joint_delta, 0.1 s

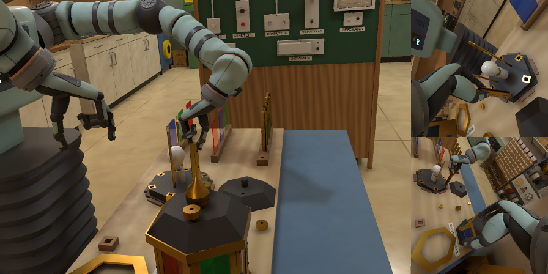R joints 122 97 -121 130 -99 41 -172, 409 -251 289, 0 0 -100, 80 60 0, 40, tips 13 3 104, 13 75 105, 5 37 62. L joints 95 25 -110 52 -65 107 -6, 483 72 146, 1 -21 -98, 100 4 0, 1, tips 13 -28 104, 14 -45 106, 5 -38 53. Torso joints 299. Base. Camera 731 -760 491, -24 91 -35, 97 22 -8

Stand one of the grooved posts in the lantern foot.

R500500500500500500500501t500500501i500500500m500500500 L500500500500500499500502t500501500i500499500m500500500 B500500500
